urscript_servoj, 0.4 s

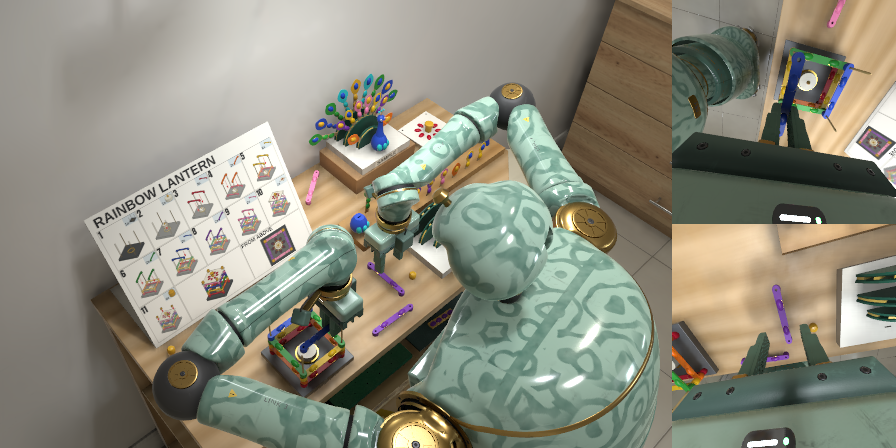R joints 114 43 -108 126 -118 92 -117, 419 -163 77, 0 0 -100, -15 -99 0, 44. L joints 108 28 -85 126 136 -115 38, 378 74 156, 0 0 -100, 99 -14 0, 11. Torso joints 219. Base. Camera -29 555 1166, 42 -50 -76, -77 -64 0
servoj([1.9862, 0.7580, -1.8812, 2.1985, -2.0548, 1.6046, -2.0463]) # right
rq_move(153) # right
servoj([1.8923, 0.4848, -1.4794, 2.1995, 2.3725, -2.0027, 0.6706]) # left
rq_move(230) # left
set_torso([0.219])
set_base([0.000, 0.000, 0.0000])

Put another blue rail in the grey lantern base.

servoj([1.8644, 0.4990, -1.4875, 2.2093, 2.3387, -1.9990, 0.6617]) # left
rq_move(255) # left
set_base([0.000, 0.000, -0.0001])
